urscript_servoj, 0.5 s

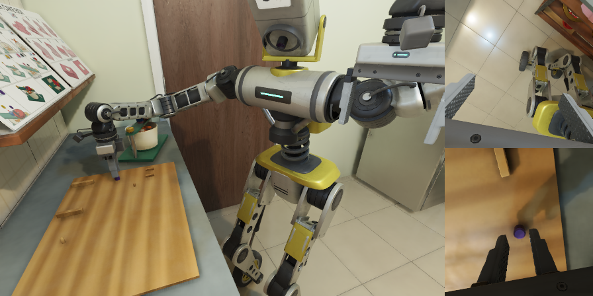R joints 47 57 -39 91 -112 102 47, 458 -379 43, 1 0 -100, -43 -90 0, 28. L joints 28 120 18 134 -36 101 -134, 195 281 309, 0 0 -100, 0 -100 0, 110. Torso joints 389. Base. Camera 613 359 441, -59 -67 -44, -74 67 -3
servoj([0.8214, 0.9956, -0.6796, 1.5888, -1.9591, 1.7848, 0.8133]) # right
rq_move(190) # right
servoj([0.4902, 2.1000, 0.3176, 2.3382, -0.6265, 1.7555, -2.3304]) # left
rq_move(0) # left
set_torso([0.389])
set_base([0.000, 0.000, 0.0000])

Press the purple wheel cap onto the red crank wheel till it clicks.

servoj([0.7870, 0.9919, -0.6894, 1.5656, -1.9700, 1.7372, 0.7968]) # right
